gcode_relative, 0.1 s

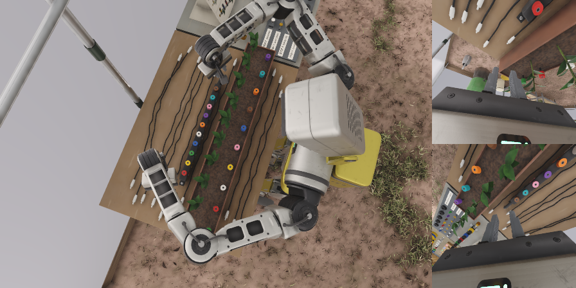R 432 -187 257, -14 -21 -97, 50 83 -26, 24. L 462 307 201, -25 39 -89, -87 -49 3, 24. Base. Camera 291 255 1135, 7 -19 -98, -94 -34 0

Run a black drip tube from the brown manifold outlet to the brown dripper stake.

T1 G91 G1 X2.6 Y-9.1 Z-9.2 A-1.4 B-0.5 C-3.8 S24.4
T2 G91 G1 X-5.7 Y3.3 Z-20.4 A1.0 B1.4 C0.1 S24.3
